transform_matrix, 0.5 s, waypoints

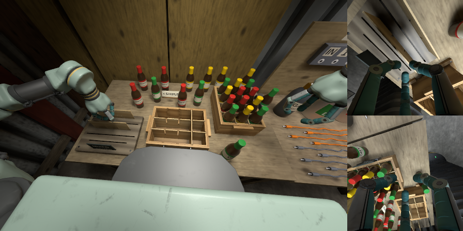R 360 -402 311, 0 0 -100, -71 71 0, 41, tips 0 -29 146, 24 14 146, -25 15 146. L 393 342 156, 1 0 -100, 99 -15 1, 22, tips 0 19 147, 16 -10 146, -17 -9 147. Base. Camera 97 5 628, 57 4 -82, 7 -100 0
right matrix: -0.706 -0.709 0.004 0.360 -0.709 0.706 -0.002 -0.402 -0.002 -0.005 -1.000 0.311; gripper: 0.041; thumb: 0.000 -0.029 0.146; index: 0.024 0.014 0.146; middle: -0.025 0.015 0.146
left matrix: 0.149 0.989 0.005 0.393 0.989 -0.149 -0.005 0.342 -0.004 0.006 -1.000 0.156; gripper: 0.022; thumb: 0.000 0.019 0.147; index: 0.016 -0.010 0.146; middle: -0.017 -0.009 0.147
base: 0.000 0.000 0.000

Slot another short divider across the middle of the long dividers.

right matrix: -0.706 -0.709 0.004 0.360 -0.709 0.706 -0.003 -0.402 -0.001 -0.005 -1.000 0.311; gripper: 0.042; thumb: 0.000 -0.029 0.147; index: 0.025 0.015 0.147; middle: -0.026 0.014 0.147
left matrix: 0.010 1.000 0.004 0.392 1.000 -0.010 0.005 0.383 0.005 0.004 -1.000 0.104; index: 0.015 -0.009 0.146
